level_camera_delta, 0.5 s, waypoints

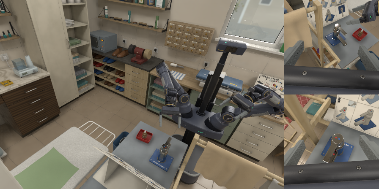R 243 721 691, -2 61 -79, -100 0 2, 110. L 568 565 690, -80 53 -29, -34 0 94, 110. Base. Camera 993, 5 58 81, 100 -9 0

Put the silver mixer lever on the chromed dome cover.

R500497502500499500500 L500500500 B500500500
